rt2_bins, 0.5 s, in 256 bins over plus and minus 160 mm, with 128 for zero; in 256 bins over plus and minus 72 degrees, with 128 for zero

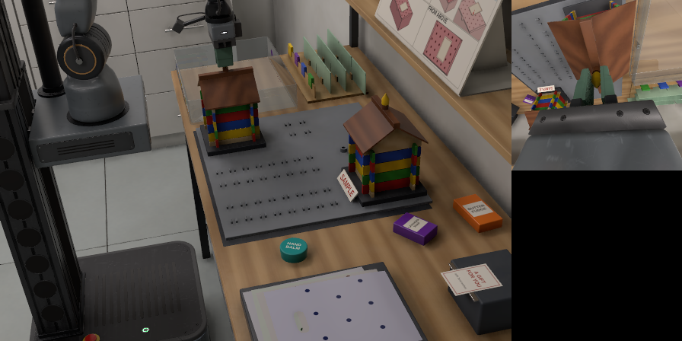R 388 -61 229, 1 0 -100, -1 100 0, 15. Base. Camera 224 -1614 890, 12 84 -53, 98 -18 -7

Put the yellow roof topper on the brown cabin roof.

0 128 128 124 128 128 128 169 128 128 128
